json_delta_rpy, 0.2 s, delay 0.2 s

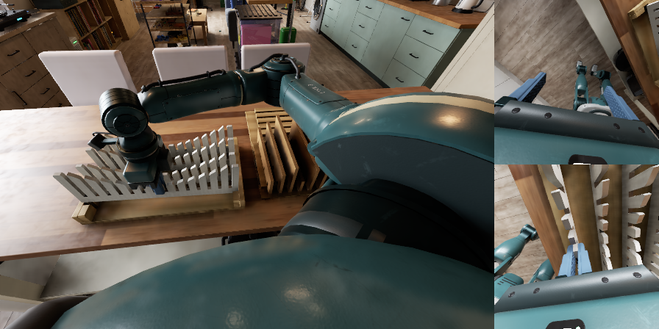R 421 -101 78, 4 4 -100, 78 -63 0, 7. L 318 243 295, 0 0 -100, 0 -100 0, 110. Base. Head -46 49. Camera 84 -56 466, 46 -47 -75, -72 -70 0

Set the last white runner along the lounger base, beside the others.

{"right": {"position": {"x": 0.1, "y": 0.4, "z": -8.2}, "rotation": {"roll": -0.7, "pitch": 0.7, "yaw": 0.0}, "grip": 0.00}}
